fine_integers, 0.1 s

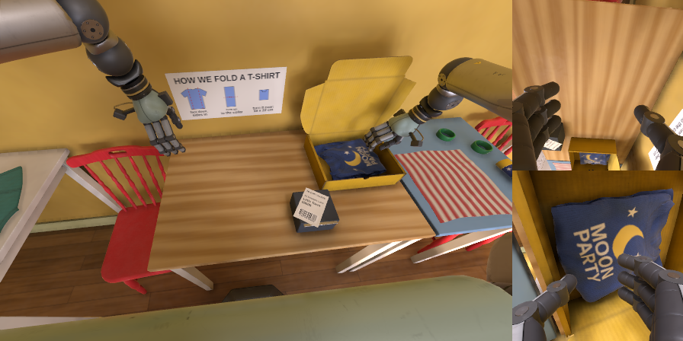R 609 -519 87, 12 36 -93, -2 93 36, 49, tips 0 -35 145, 23 32 147, 0 32 146, -23 32 146. L 581 183 224, 0 -24 -97, 100 1 0, 90, tips 0 54 145, 23 -53 146, 0 -53 147, -23 -53 147. Base. Head -6 53. Camera 130 -9 623, 60 -6 -80, -10 -99 0
60913,-51853,8705,27,29715,5476,4947,0,-3475,14472,2303,3237,14672,0,3242,14621,-2303,3234,14620,58089,18318,22387,20789,21042,-2581,8985,0,5447,14467,2303,-5329,14641,0,-5308,14681,-2303,-5338,14662,0,0,0,-1010,9183

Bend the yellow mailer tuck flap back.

60856,-51966,8764,22,29754,5366,4970,0,-3473,14456,2303,3265,14597,0,3280,14627,-2303,3263,14606,58070,18314,22400,20779,21032,-2599,8983,0,5477,14461,2303,-5256,14603,0,-5281,14686,-2303,-5303,14665,-14,0,0,-993,9183
